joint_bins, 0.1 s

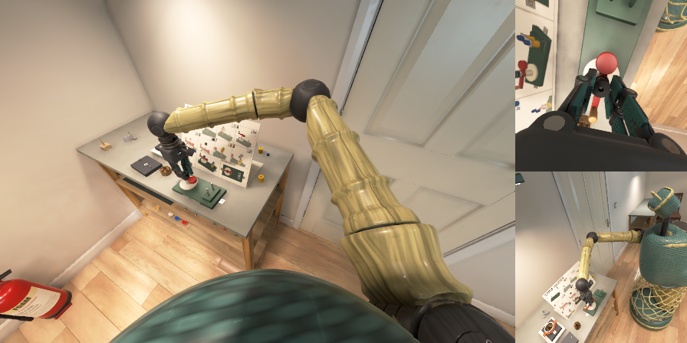R joints 101 8 76 90 101 79 -150, 706 192 101, 0 -2 -100, -75 66 -1, 25. Torso joints 584. Base. Camera 130 -17 634, 69 -14 -71, -20 -98 0

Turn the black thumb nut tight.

130 127 125 128 129 126 170 40 128 128 128 128
